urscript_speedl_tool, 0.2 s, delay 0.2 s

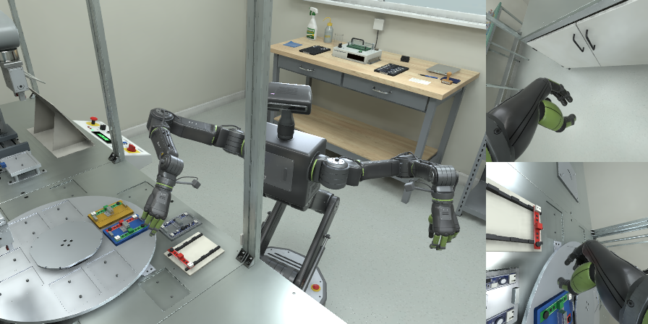R -291 875 1008, -43 90 -6, 10 -2 -99, 18, tips 15 24 124, 15 70 125, 7 43 74, -10 40 66, -21 39 59. L 641 874 965, 11 97 21, 6 -21 97, 25, tips 15 -27 124, 24 -67 125, 7 -67 126, -10 -40 66, -21 -39 59. Base. Camera 939, 1 52 86, 100 -2 0

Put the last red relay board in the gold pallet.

speedl(in_tool([0.076, 0.086, -0.030, -0.29, -0.01, -0.62]), a=5) # right
rq_move(209) # right
set_thumb([0.000, 0.000, 0.000]) # right
set_index([0.000, 0.000, 0.000]) # right
set_middle([0.000, 0.000, 0.000]) # right
set_ring([0.000, 0.000, 0.000]) # right
set_little([0.000, 0.000, 0.000]) # right
speedl(in_tool([0.000, 0.000, 0.000, 0.00, 0.00, 0.00]), a=5) # left
rq_move(188) # left
set_thumb([0.000, 0.000, 0.000]) # left
set_index([0.000, 0.000, 0.000]) # left
set_middle([0.000, 0.000, 0.000]) # left
set_ring([0.000, 0.000, 0.000]) # left
set_little([0.000, 0.000, 0.000]) # left
set_base([0.000, 0.000, 0.00])
